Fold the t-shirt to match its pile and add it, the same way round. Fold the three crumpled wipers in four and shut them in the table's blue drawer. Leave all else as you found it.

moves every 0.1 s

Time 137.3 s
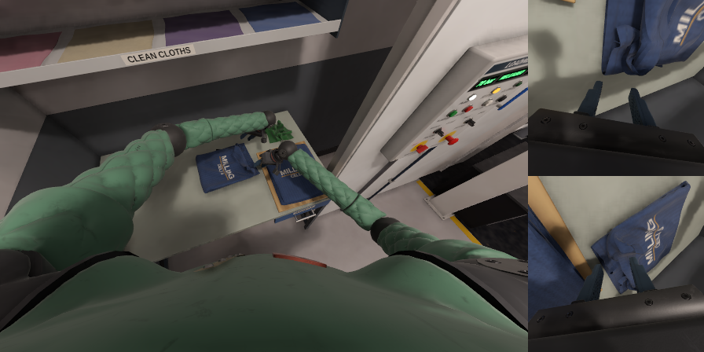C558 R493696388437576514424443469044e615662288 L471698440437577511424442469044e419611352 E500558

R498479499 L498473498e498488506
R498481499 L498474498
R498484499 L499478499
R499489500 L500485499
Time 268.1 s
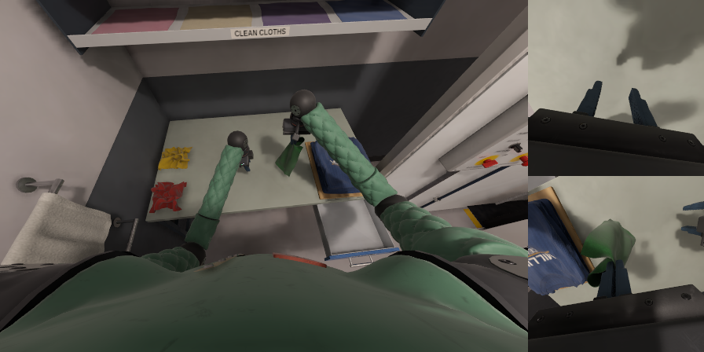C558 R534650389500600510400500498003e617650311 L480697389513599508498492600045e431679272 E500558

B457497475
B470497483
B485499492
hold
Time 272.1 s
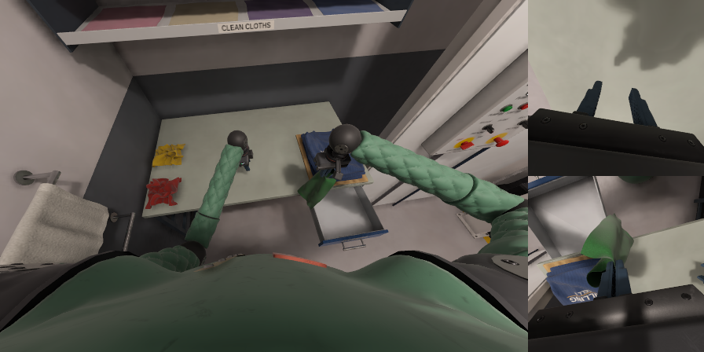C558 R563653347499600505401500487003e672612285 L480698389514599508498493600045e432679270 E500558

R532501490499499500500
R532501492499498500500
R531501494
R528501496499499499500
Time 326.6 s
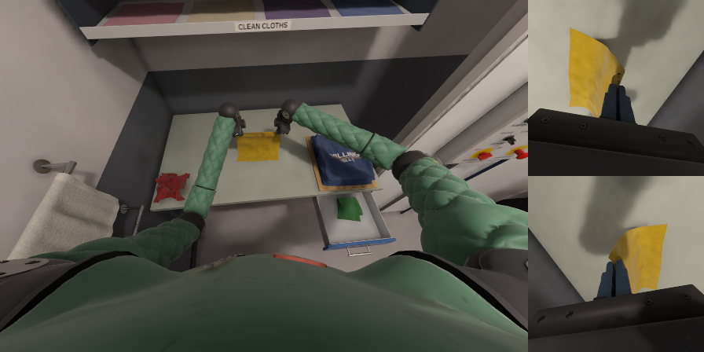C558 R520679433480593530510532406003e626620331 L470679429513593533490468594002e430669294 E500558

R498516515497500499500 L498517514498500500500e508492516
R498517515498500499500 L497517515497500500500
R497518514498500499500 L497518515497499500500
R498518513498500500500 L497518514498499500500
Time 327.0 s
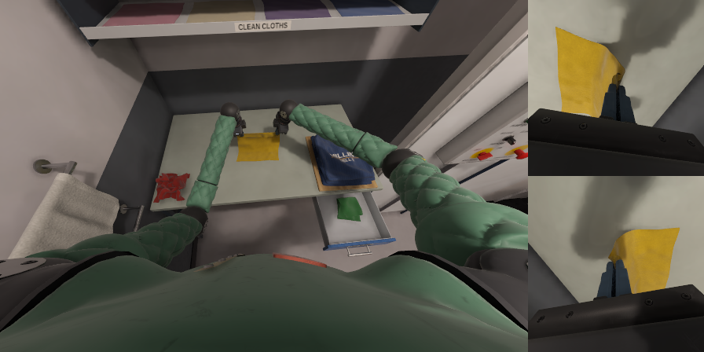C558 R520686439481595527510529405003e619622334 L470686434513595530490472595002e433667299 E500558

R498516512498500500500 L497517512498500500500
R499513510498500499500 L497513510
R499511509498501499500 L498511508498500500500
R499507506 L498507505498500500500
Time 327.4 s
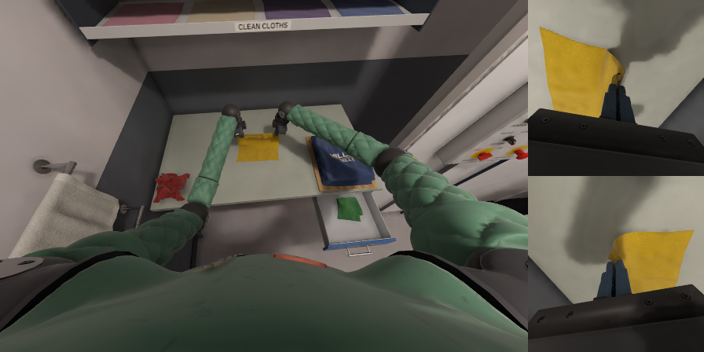C558 R519693444482595523510526404003e614623336 L469693439513595527490474596002e433665303 E500558

R500504503499500500500 L499504503
R499501500 L499501501
hold
hold
R500498499
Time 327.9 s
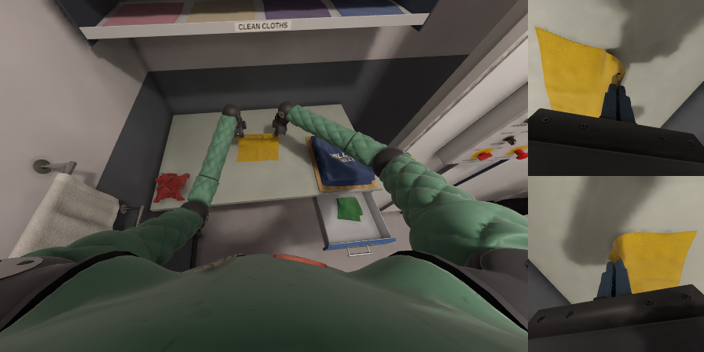C558 R519695445481596523510525404003e612623337 L469694440513596526490475596002e434664304 E500558

hold
L499499498499500500500
R499500497498501499500 L499500497498500500500
R499502494497501499500 L499502494497501499500
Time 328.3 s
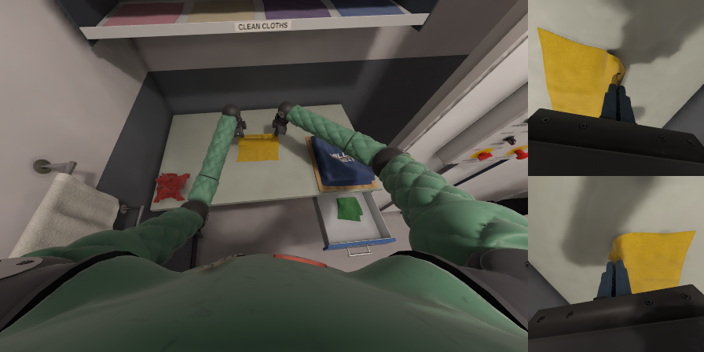C558 R519695444482596521509523403003e612623337 L469695440513596524490477597002e434664304 E500558

R500504490496502499500 L498505491496502499500
R500507486495502500500 L498507487495502500500
R500509484495502500500 L498509485495502500500
R500510483495502499500 L498510484495502500500
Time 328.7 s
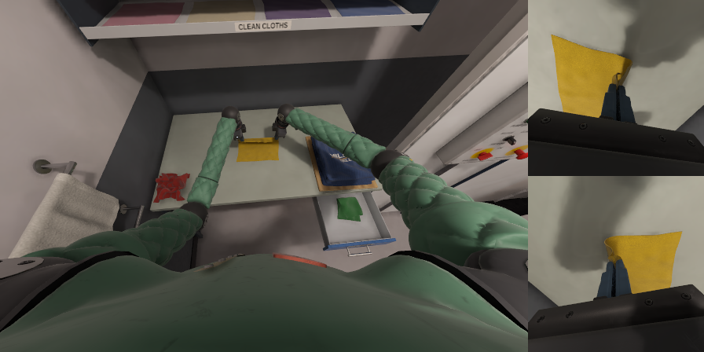C558 R519699439483597515507517402003e612625336 L469699435515597517493484598002e433665303 E500558

R500510482494502499500e493503502 L497510484495502500500
R500510482494501499500 L497509485494501500500
R500509482494501499500 L497509484494501500500
R499509482495501499500 L497508484495500500500
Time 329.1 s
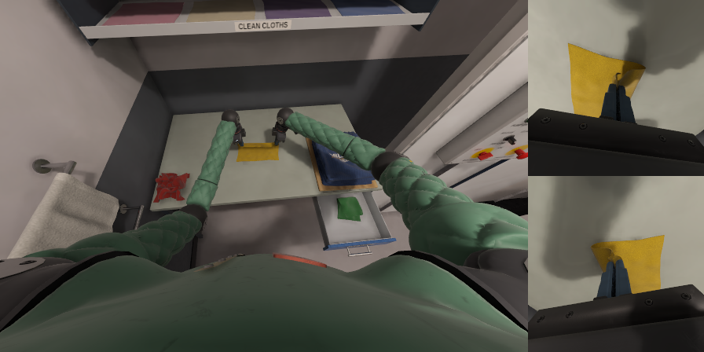C558 R519703432484598508505509400003e612626335 L468703429515598509495491600002e432666301 E500558

R499509481495500499500 L497509483495500501500
R500509480494500498500 L497509483494500502500e505499501
R500508481494500498500 L497508484494500502500
R500508483495500498500 L497508485495500501500
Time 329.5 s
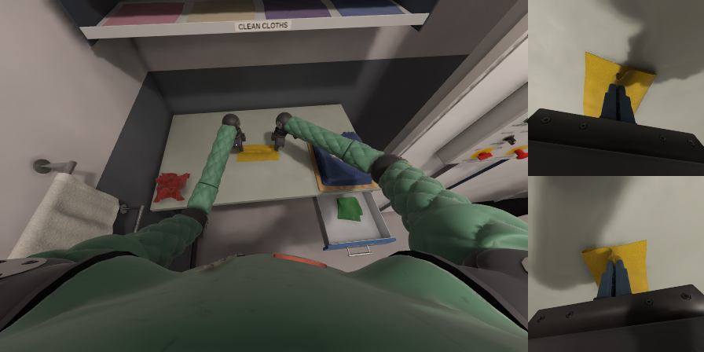C558 R519707425486599500505501400003e612628333 L468707422514599502495499600002e433668298 E500558

R500508486496500498500 L497508488495500501500
R500508491497500498500 L497508492496500501500
R501508495 L498508496
R501509498 L498509498500500501500
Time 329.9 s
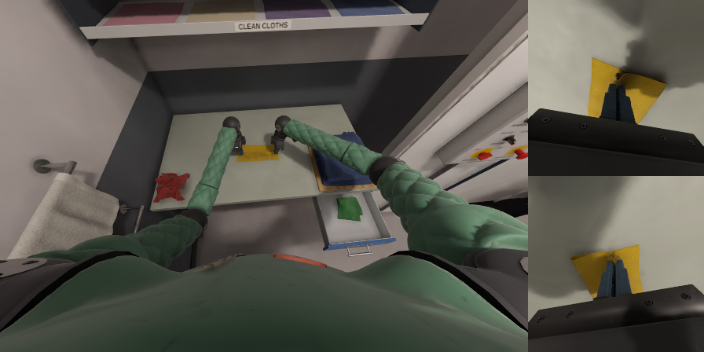C558 R519711422487599497505497400003e611630332 L468711420513599497495503600002e433668297 E500558

R501508499501500499500 L498509500502500501500
R501508500502500499500 L497508500
R501508500502500500500 L497506500502499500500
R501505500502500500510 L498504500502499500511
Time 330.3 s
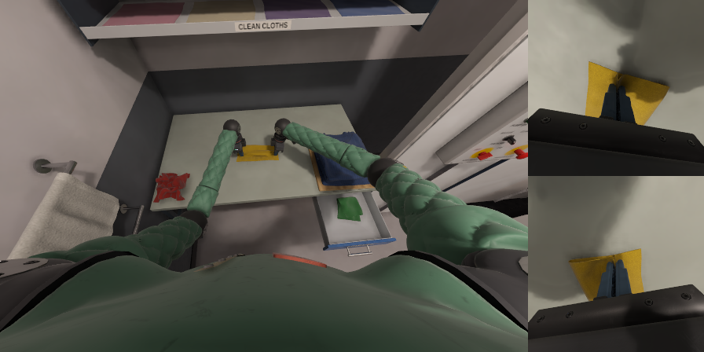C558 R519714422487599499505499400003e610631332 L468715420513599500495501600002e433669296 E500558

R502501499 L498501498501500501500
R502501496500500499518 L498500496500500501518
R501501495 L499500495
R500501494500500500507 L500500495500500500507
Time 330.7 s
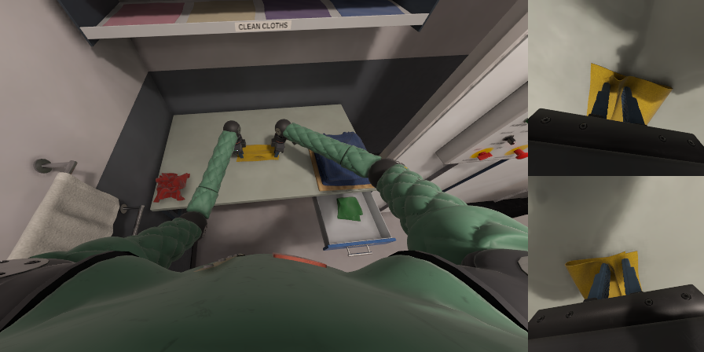C558 R519715421487599499505500400027e611631331 L468715419512599500495500600027e432669295 E500558

R500501493 L499500494
R500501493500499500507 L499500494500500500508
R499501493 L500500494
R499501494500500499507 L500500494500500500507
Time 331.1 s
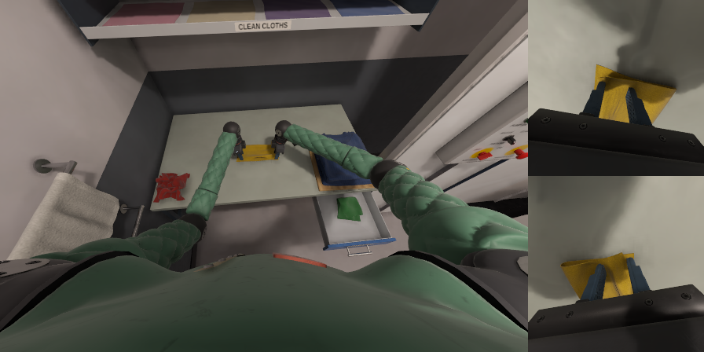C558 R519715419487599500505500400042e613632330 L468715417512599500495500600042e432670293 E500558

hold
R500501496 L499500497
hold
R499500497 L499499498
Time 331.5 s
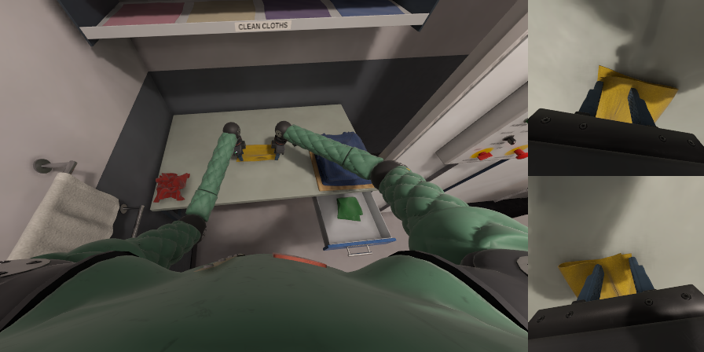C558 R519715418488599500505501400042e613632330 L467715416512599501495500600042e431670292 E500558

R499496498500501500500 L499494497501500500500
R499490498500503500503 L498489497502500500503
R500483498501505500500 L497480497502500500503
R500477499501506500504 L496473497503500499500
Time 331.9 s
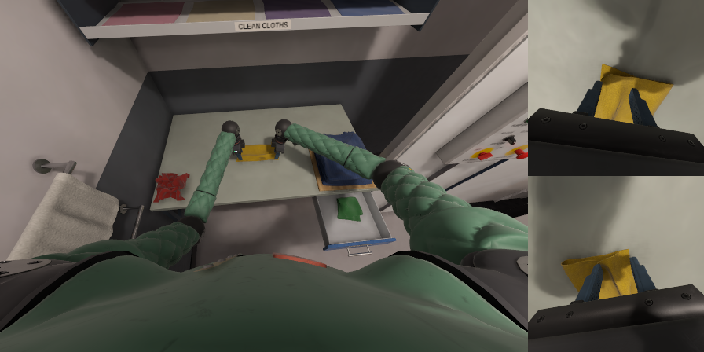C558 R520710418488599502500502400046e615631329 L467710415512599503495498600045e430671291 E500558

R501474499501506500500 L496471496503500499500
R500475500501505500500 L495473495503500499500e500498502
R500480499501504500500 L496477497e502498503
R499486499501504500500 L497484497502500500500
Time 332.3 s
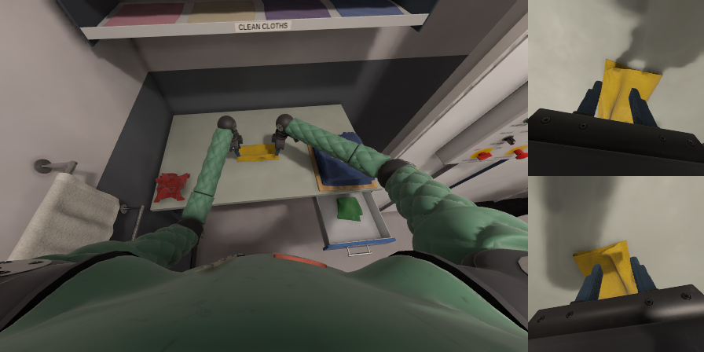C558 R520702418488599504493503400046e618629330 L465700414514599507495494600045e429672289 E500558

R500492499501503500503 L499492498501500500500
R500496500 L499497499
hold
hold
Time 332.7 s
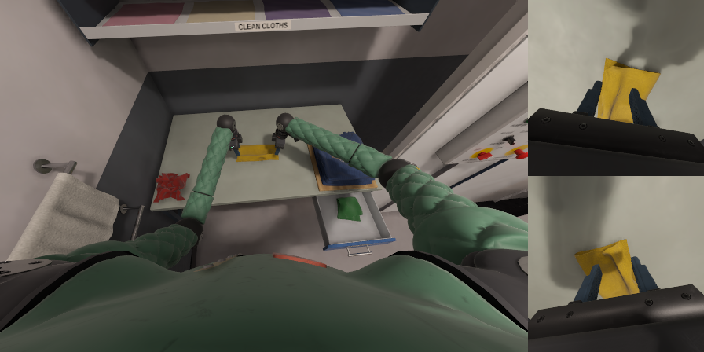C558 R520700418488599505491504400049e618629329 L465698414513599507495493600045e429672289 E500558

R497498499500504500500 L496498499500500499500
R494498500500509499500e489501506 L492497499501500497500
R489499501500513499503 L485496500501500496500
R486498502500515499504 L480495501501500495500
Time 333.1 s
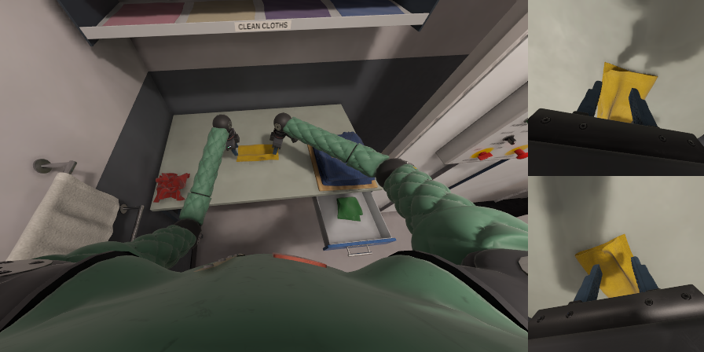C558 R517700419489599506477504403049e616629330 L461698414517598508495493600045e427672288 E500558

R482499502499516499500 L474494502500500495500
R480498503500517499504 L471494502500500495500
R478499503500519499500 L467492502501500494500
R477499502500519499500 L466492502501500494500
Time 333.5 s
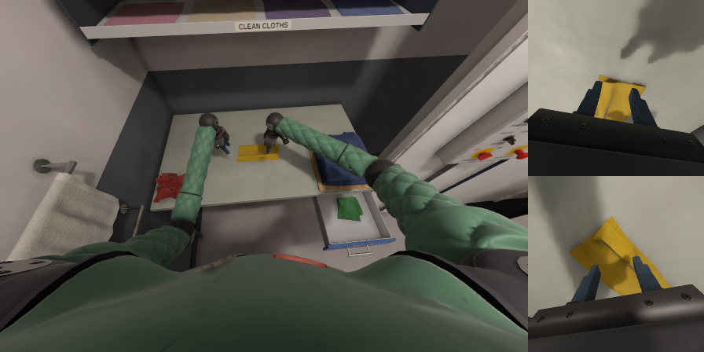C558 R509700420493599508453503412054e609632331 L449695415525596509494492600045e421671288 E500558

R477499502499519499500 L466492502501500494500e488495505
R479498503499518499503 L466492502501500494500e489495507
R478498502500517499500 L467492502501500494500e488494507
R478500502500517499500 L470492502501500495500e487494508
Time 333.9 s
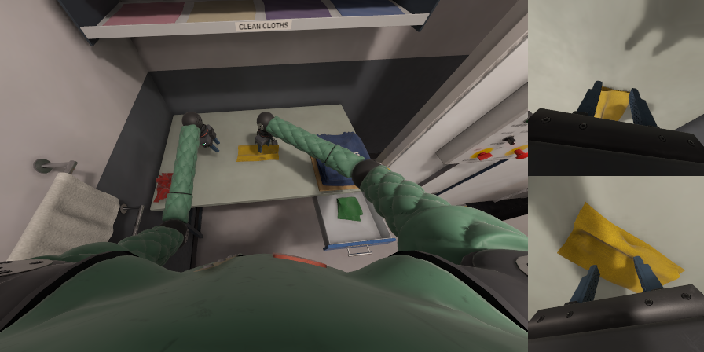C558 R501700422496600508434503425057e599635333 L437693416533594510494492599045e416670287 E500558

R475502502500518499500 L475493502501500495500e490494508
R473504502499518499500 L478495501500500496500e492494508
R470505502499519499500 L484495500500500496500
R470505502499519499503 L491496500501500497500
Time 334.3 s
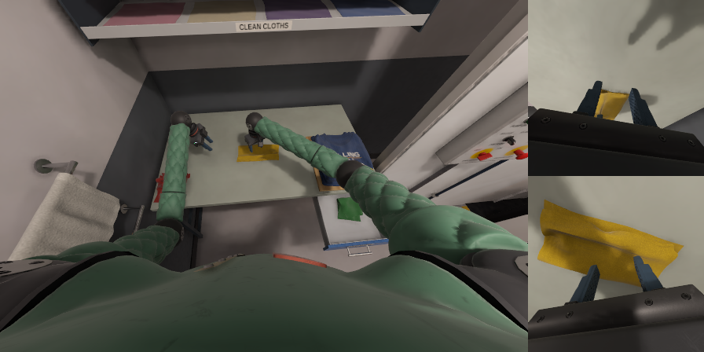C558 R488703423500600507415503448057e585638335 L427691417539591510493492599045e412669288 E500558

R471505501500519499500
R472506501500518500504 L500498499
R472506500500518500500
R474506500499517500500
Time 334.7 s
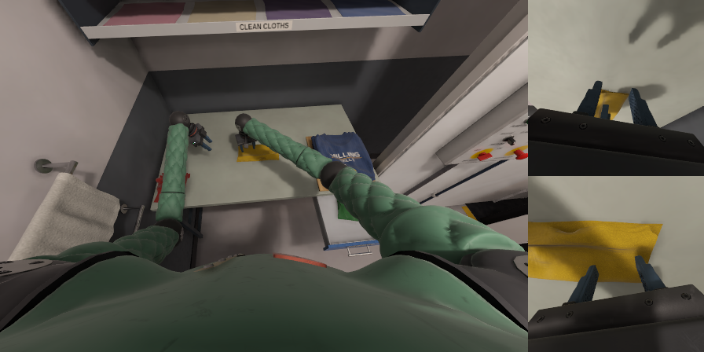C558 R476706424502600506404503472061e571640335 L426691417540591511493491599045e412669287 E500558

R477505500499516500500
R483504500499514500500e469495505
R488502500500512500500
R493500500500510500503
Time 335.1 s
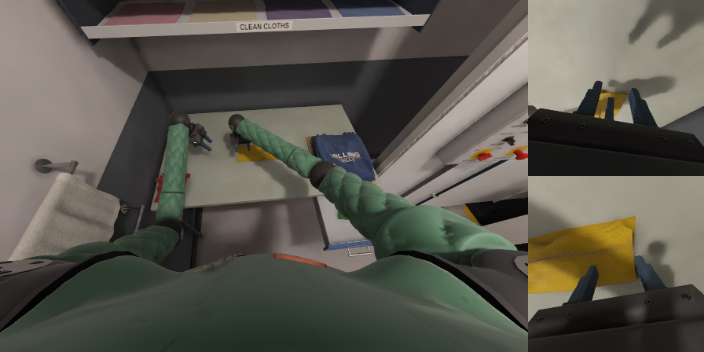C558 R470708424503600504400503491061e561640335 L427691417540591511493491599045e412669287 E500558

R497500499500506500500
hold
R501498499
hold
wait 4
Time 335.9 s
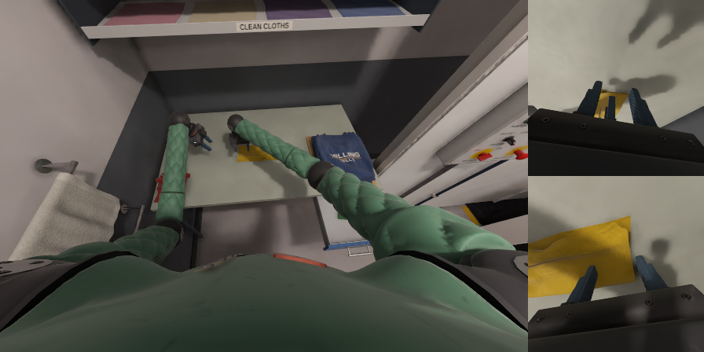C558 R469709424503600504400504494064e559640335 L427691417540591511493491599045e412669287 E500558

R502498499 L503497500
R503498499
hold
hold
hold
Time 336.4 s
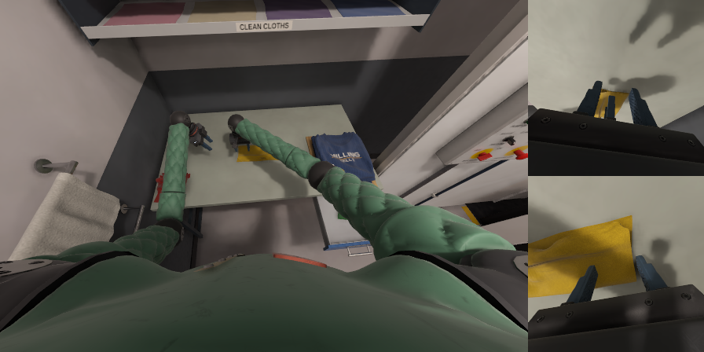C558 R469708424503600504400503494064e559640335 L427691418540591511493491599045e412669288 E500558

R499503499
R498508500
R498512500
R498512500
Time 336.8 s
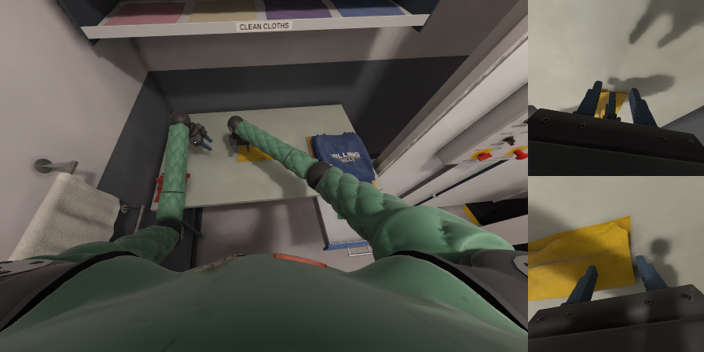C558 R468712425503600503400504494064e557640334 L427691418540591511493491599045e412669288 E500558

R500510499
R501506499
R501504499
R500502499
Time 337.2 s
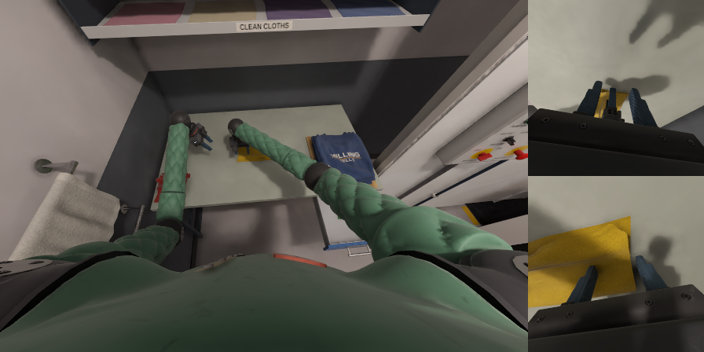C558 R468715425503600503400503494064e556641334 L427691418540591511493491599045e412669288 E500558

hold
R501502499500500500496
R502502499
R503502499500500499490
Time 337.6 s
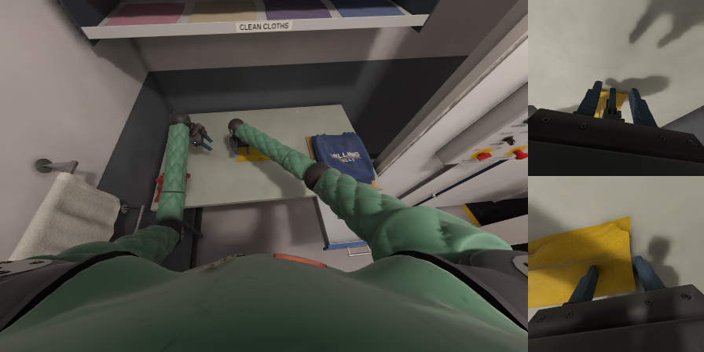C558 R468716425502600503400503494060e556641334 L427691418540591511493491599045e412669288 E500558

R505502499
R506502499501501498491
R507502499
R508502499500500499490
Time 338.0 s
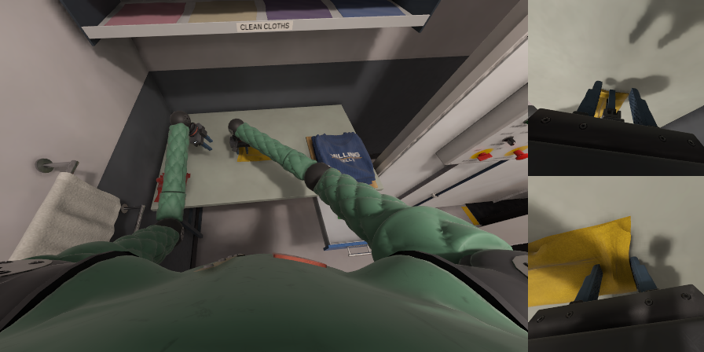C558 R469716425503600504400504495047e556641334 L427691418540591511493491599045e413669288 E500558

R510502499500500498490
R509502499500500498493
R509502500500500497500
R510502500500500497490
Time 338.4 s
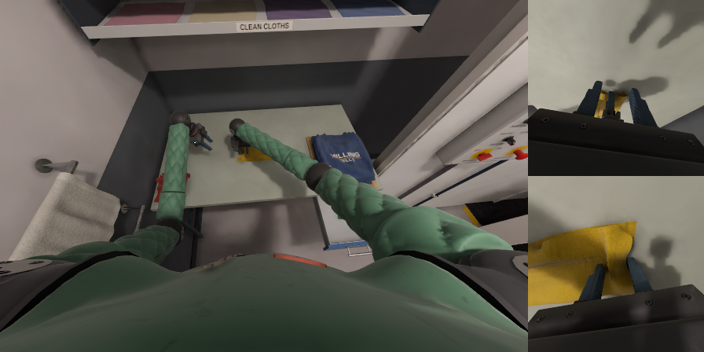C558 R470715425504600503400505495039e557641334 L427691418540591511493491599045e412669288 E500558

R511502500501500496500
R510502499501500496490
R511502499501500496490
R510502499500500497490
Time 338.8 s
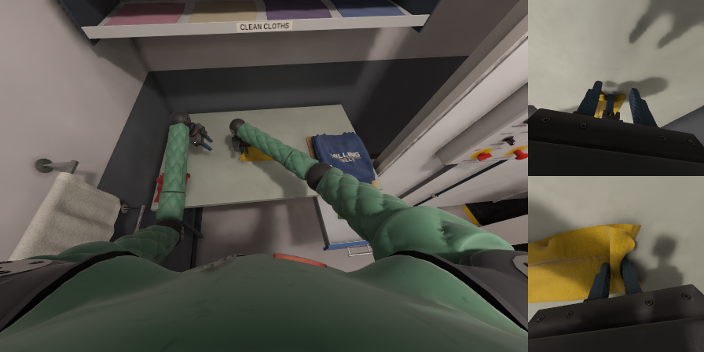C558 R473715425507600504400508495021e559641334 L427691418540591511493491599045e413669288 E500558

R510502499500500498490
R509502499500500498490
R507501499500500499495
hold
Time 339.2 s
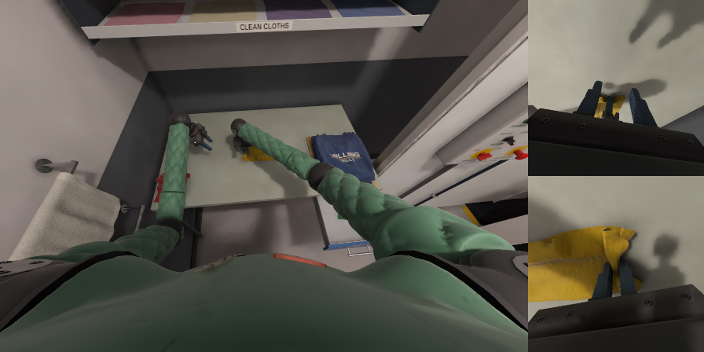C558 R475715425509600504401509495012e560641334 L427691418540591511493491599045e412669288 E500558

hold
hold
hold
R502497499
R503491499
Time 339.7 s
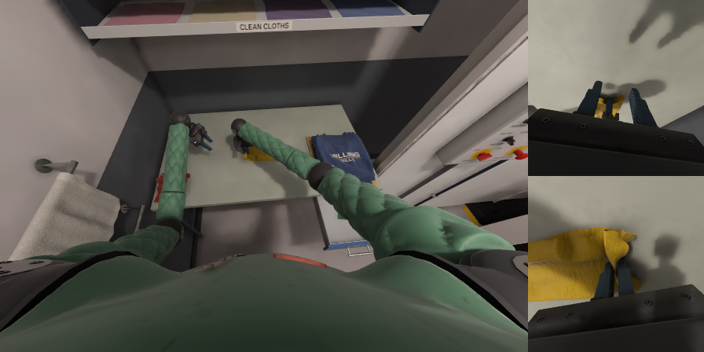C558 R475715425509600504401509495007e560641334 L427691418540591511493491599045e412669288 E500558

R503483499
R503476499500500501500
R503474499500500502500e504492507
R503475498500500501497e504492508
